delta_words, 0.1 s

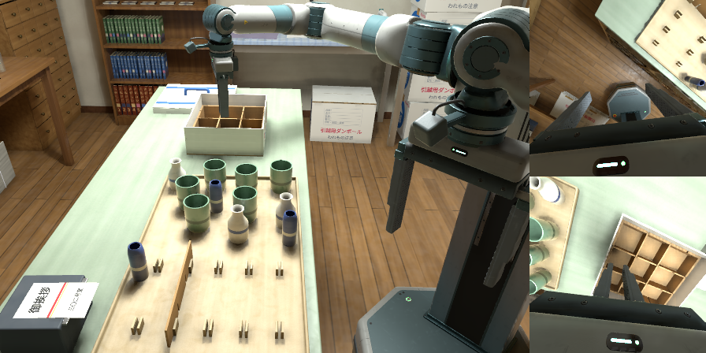R -119 502 1172, 0 100 1, -21 -1 98, 22. L 233 375 429, 0 100 0, -68 0 73, 128. Base. Camera 632, 0 53 85, 100 0 0

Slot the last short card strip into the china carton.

R left 5 near 73 ccw 9 open 5 L right 0 tipaway 0 B500500500
